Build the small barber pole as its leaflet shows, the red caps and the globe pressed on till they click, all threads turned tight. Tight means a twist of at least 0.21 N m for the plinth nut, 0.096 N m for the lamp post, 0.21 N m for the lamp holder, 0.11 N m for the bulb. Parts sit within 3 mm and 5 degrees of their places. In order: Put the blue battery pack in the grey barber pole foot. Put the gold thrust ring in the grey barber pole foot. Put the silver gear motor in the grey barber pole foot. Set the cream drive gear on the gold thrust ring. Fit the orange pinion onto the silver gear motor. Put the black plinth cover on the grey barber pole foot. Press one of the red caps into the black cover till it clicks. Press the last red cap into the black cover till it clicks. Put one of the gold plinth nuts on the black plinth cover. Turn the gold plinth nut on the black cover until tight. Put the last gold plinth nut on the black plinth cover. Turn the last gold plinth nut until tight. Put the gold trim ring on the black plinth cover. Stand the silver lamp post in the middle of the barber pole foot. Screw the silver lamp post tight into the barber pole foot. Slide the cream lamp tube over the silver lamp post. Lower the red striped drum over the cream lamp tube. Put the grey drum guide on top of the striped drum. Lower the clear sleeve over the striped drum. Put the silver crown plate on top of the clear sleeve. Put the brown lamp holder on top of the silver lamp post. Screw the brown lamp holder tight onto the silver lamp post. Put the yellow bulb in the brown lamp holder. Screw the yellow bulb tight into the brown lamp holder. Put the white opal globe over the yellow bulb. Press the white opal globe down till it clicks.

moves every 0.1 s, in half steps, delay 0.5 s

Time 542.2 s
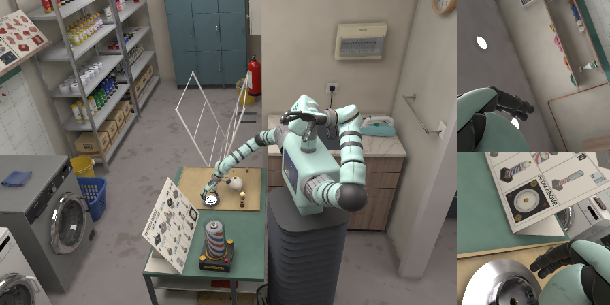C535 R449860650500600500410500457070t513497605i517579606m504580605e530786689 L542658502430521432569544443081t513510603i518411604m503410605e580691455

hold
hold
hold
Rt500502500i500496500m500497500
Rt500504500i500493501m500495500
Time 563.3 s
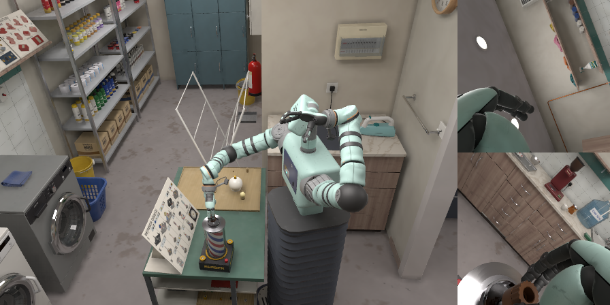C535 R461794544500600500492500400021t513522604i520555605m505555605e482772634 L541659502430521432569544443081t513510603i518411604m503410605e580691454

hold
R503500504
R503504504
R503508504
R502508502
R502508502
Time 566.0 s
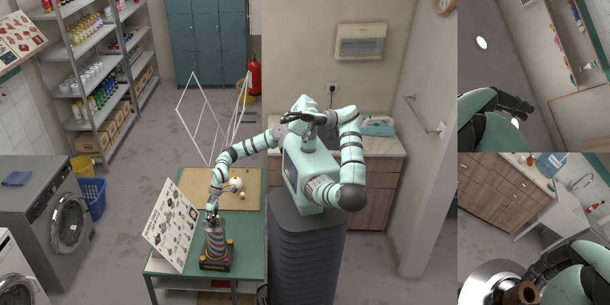C535 R462798545500600500440500420020t512522604i520554605m505555605e482774635 L542659502430521432569544443081t513510603i518411604m503410605e580691454

R502498502500520502500
hold
hold
hold
hold
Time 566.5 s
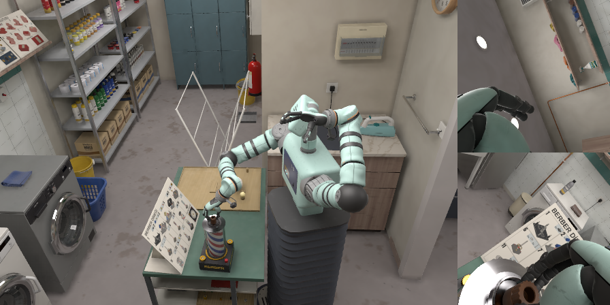C535 R462798545501600500400501499020t512522604i520555605m505555605e481770619 L542659502430521432569544443081t513510603i518411604m503410605e580691455

Rt501508498i500496499m500496499
Rt501500500i500500501m500499500
Rt500499500i500501500m500501500
Rt500498500i499502500m500502500
Rt500498500i500502499m500502500
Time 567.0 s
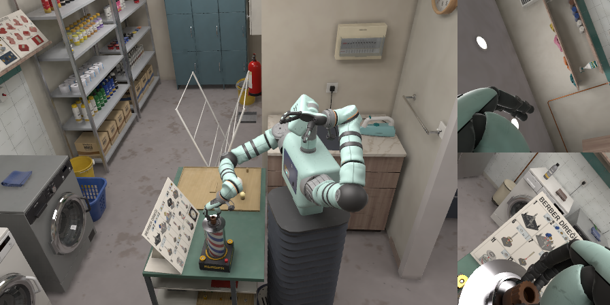C535 R462798545500600500400500508020t512522604i520554605m505555605e482769616 L541658502430521432569544443081t513510603i518411604m503410605e580691454

Rt500497500i500503500m500503500
Rt500498500
hold
R501496504500498500500i500502500
R501496504500494500500t501500500
R501498504500472500500
R501498504500436500500m501500500
R503496504500412500500
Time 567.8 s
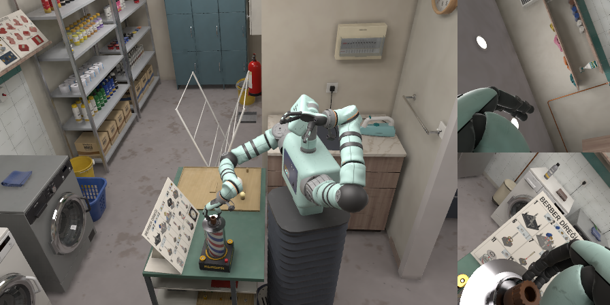C535 R462798545500600500400500508029t512518604i520559606m505560605e482769616 L542659502430521432569544443081t513510603i518411604m503410605e580691454

R503496504498404500500
R501496504498402500500
R501496504498402500500
R500498502498402498500e503504534
R500498500498402498500
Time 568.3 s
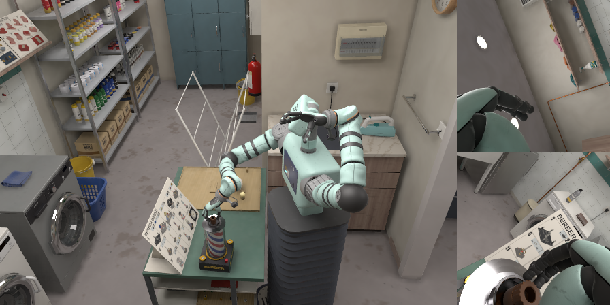C535 R462798545500600501403501475030t513518604i520560606m505560605e482772622 L542659502430521432569544443081t513510603i518411604m503410605e580691454

R500496500498402498500e498498492
R500494502500402498500
R502496502500402498500
R502496502498404498500e490480443
R502496500498404500500
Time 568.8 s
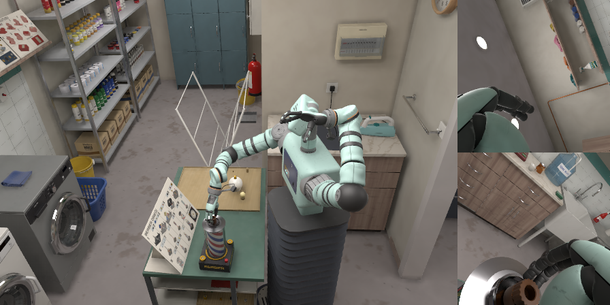C535 R462798545500600501462501407030t513518604i520560606m506560605e483774636 L542659502430521432569544443081t513510603i518411604m503410605e580691454

R502496500500402500500
R502496502500402500500
R502496502500402502500
R502496502500426502500
R502496502502464502500
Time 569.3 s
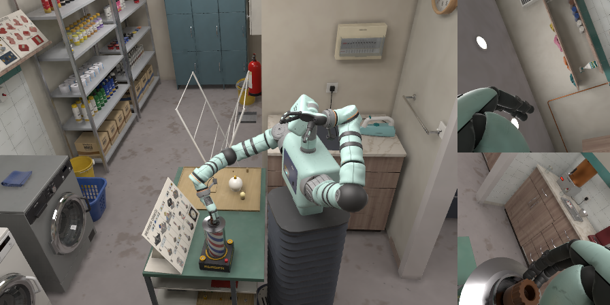C535 R462798545500600500551500414030t513518604i520560606m506560605e481771628 L541659502430521432569544443081t513510603i518411604m503410605e580691454

hold
hold
R501496506
Rt500505500i500494500m500495500
hold
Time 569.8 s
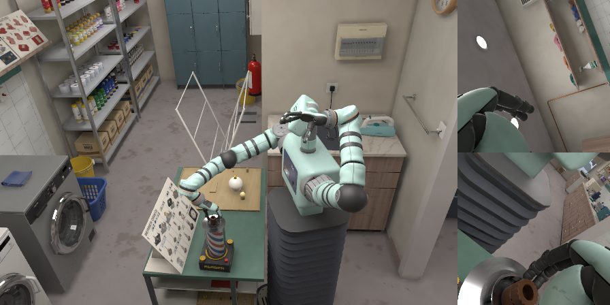C535 R462798544501600499597499476030t513518604i520560606m506560605e481759606 L541659501430521432569544443081t513510603i518411604m503410605e580691454

R502498502500502502500i500494500
R503498504500504502500t501500500i500498499m499500500
R503496504500506500500t500506499i499496499m499498499
R501496504500510500500t501513497i499493498m499495498
R501498504500532500500t501517495i499491497m500493497
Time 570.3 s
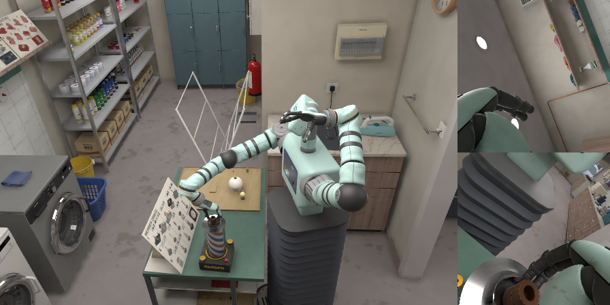C535 R462798545500600500598500478026t513520604i520558606m506558605e481758604 L541658502430521432569544443081t513510603i518411604m503410605e580691455

R501498504498566500500
R503498504498588500500t502516495i499490497m500492497
R503498504498596500500e503550583
R501496504498596500500t503515496
R501498504498596500500i498491498
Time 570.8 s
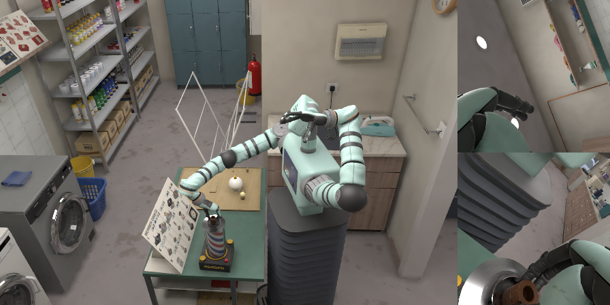C535 R462798545500600501595501470022t512522604i520556606m505556605e481759606 L541658502430521432569544443081t513510603i518411604m503410605e580691455

R502498502498596498500e510524559
R502498502498596498500
R503498504498596500500e506508529
R503498504500596500500
R502498502500596500500
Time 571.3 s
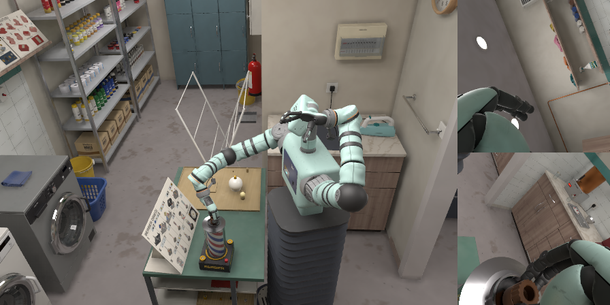C535 R462798545499600501541501409020t512523604i521555605m505556605e480770626 L542658502430521432569544443081t513510603i518411604m503410605e580691454

R502498502500596500500e499502474
R502498502500596502500
R502498502500598502500
R502498502500598502500
R502498502502596502500
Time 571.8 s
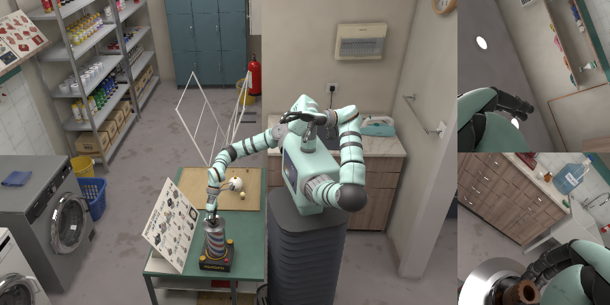C535 R462798545500600501453501412020t512522604i521555606m505555604e482772637 L541658502430521432569544443081t513510603i518411604m503410605e580691454

R500496502502574502500
R500496502502536502500t503516495i498490497m500493498
hold
hold
hold
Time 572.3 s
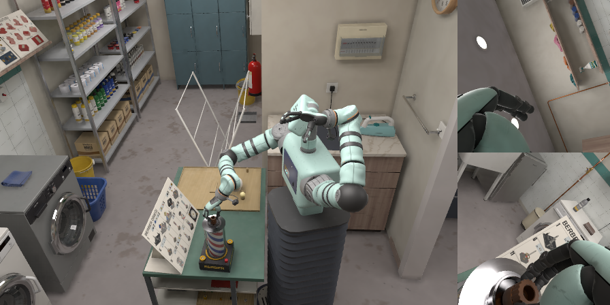C535 R462798545501600499401500484020t512522604i521555606m505555604e481771625 L542659502430521432569544443081t513510603i518411604m503410605e580691454

hold
Rt502512497i498493498m500495498
Rt501504499i499498499m500498499
Rt500499500i500501500m500501500
Rt500499500i500501500m500501500
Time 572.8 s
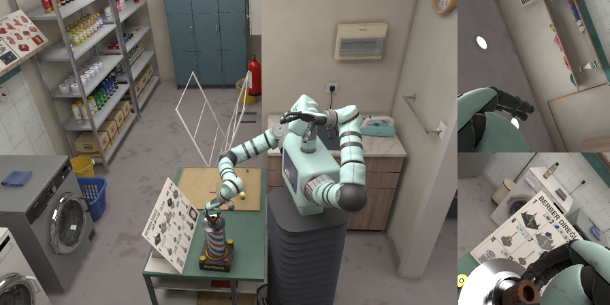C535 R462798545500600500400500509020t513522604i521555606m505555605e481768617 L542658502430521432569544443081t513510603i518411604m503410605e580691455

Rt500499500i500502500m500502500
Rt500498500i500502500m500503500
Rt500497500i500503500m500503500
hold
Rt500499500i500503500
R503498504500496500500i500501500m500501500
R503498504500486500500t500501500
R503498504500454500500
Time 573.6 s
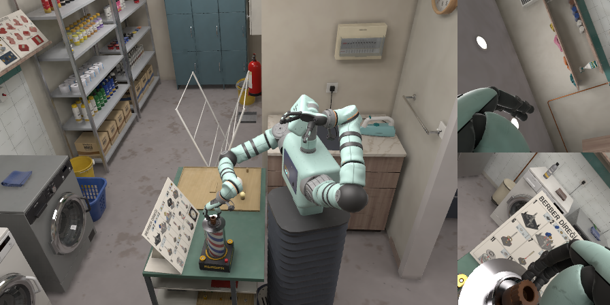C535 R462798545500600500400500509026t513519604i520558606m505557605e481768617 L542659502430521432569544443081t513510603i518411604m503410605e580691454

R501496504500420500500
R501496504500406500500
R501496504498402500500
R501496504498402500500
R501498504498402500500
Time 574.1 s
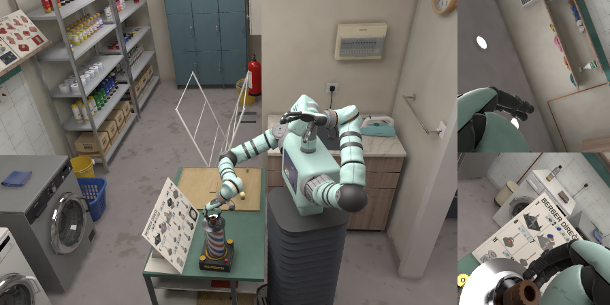C535 R462798545500600500400500504030t513518604i521561606m505560605e481769618 L541659502430521432569544443081t513510603i518411604m503410605e580691454

R500498502498402498500
R500496502500402498500e499498504
R500494500500402498500
R500496500498402498500
R500496502498402498500
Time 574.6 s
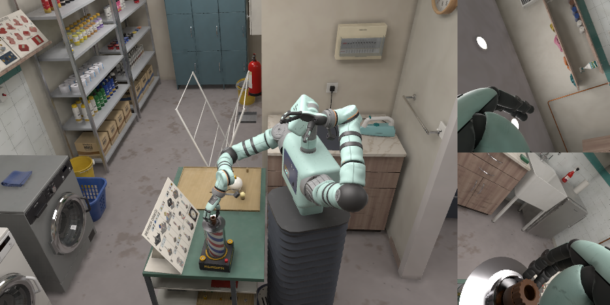C535 R462798545500600501431500428030t513518604i521561606m505560605e482773633 L542658502430521432569544443081t513510603i518411604m503410605e580691454

R502496502500402500500
R502496502500402500500
R502496502500404500500
R502496502500404500500
R502496502502410502500
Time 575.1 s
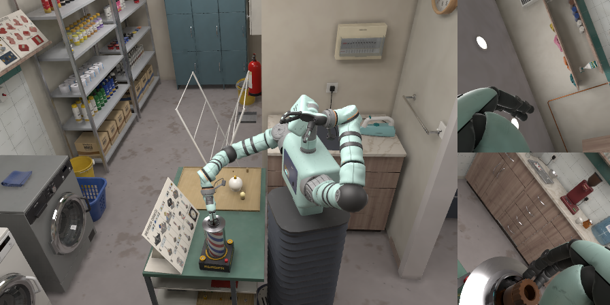C535 R462798545500600501517501401030t513518604i521561606m505560605e481771633 L541658502430521432569544443081t513510603i518411604m503410605e580691455

R502496502502444502500
R502496502502480502500
hold
R501498506500500502500
hold
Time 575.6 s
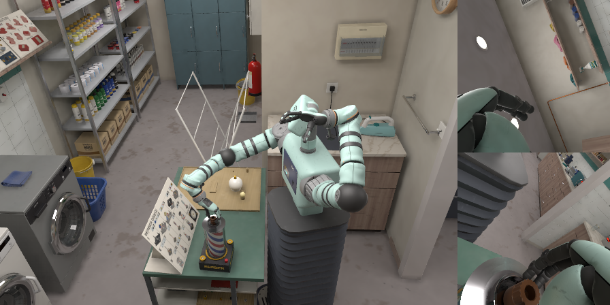C535 R462798545501600499589499454030t513518604i521561606m505560605e480762613 L541658502430521432569544443081t513510603i518411604m503410605e580691455

Rt500502500i499496500m500498500
R502496502t500505500i499494500m500496500
Ri500494500m500496500
Rt500504500i500494499m500496500
Rt500501500i500498499m501500500
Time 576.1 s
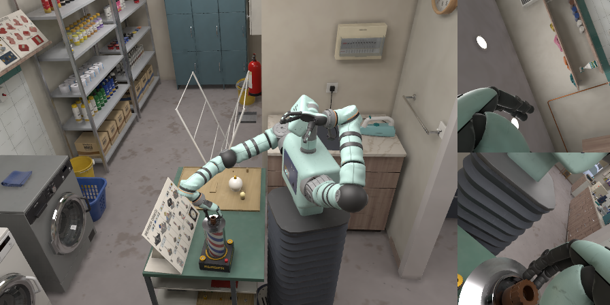C535 R462798545500600500598500478030t513518604i521561606m505560605e481758605 L542658502430521432569544443081t513510603i518411604m503410605e580691455

Rt500507498i499495498m500498499
Rt501513496i499493498m500495498
Rt502517495i499491498m499493497
hold
R502496502500502500500t501515496i498490498m500493498
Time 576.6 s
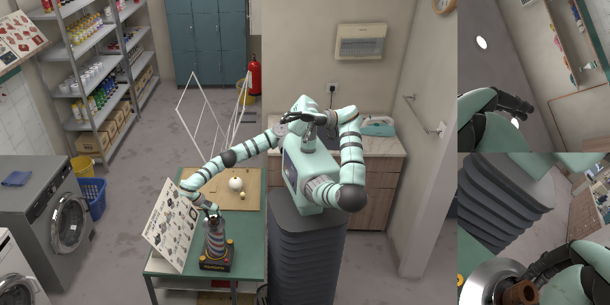C535 R462798545500600500598500478024t513521605i520556606m505557605e481758605 L542659502430521432569544443081t513510603i518411604m503410605e580691455

R502496502500504500500
R503496504500508500500
R503498504500518500500
R500498502500548500500
R500498502500580500500e496544577
R501498504498594500500
